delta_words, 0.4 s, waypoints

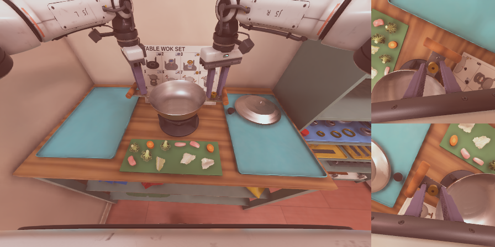R 114 306 418, 0 100 0, -95 0 -31, 35. L -184 305 449, -2 100 -1, -51 0 86, 34. Base. Head 0 50. Camera 494, 0 77 64, 100 0 0

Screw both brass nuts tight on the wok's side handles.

R right 0 ccw 54 L right 0 tipaway 1 ccw 55 tipleft 1 B500500500
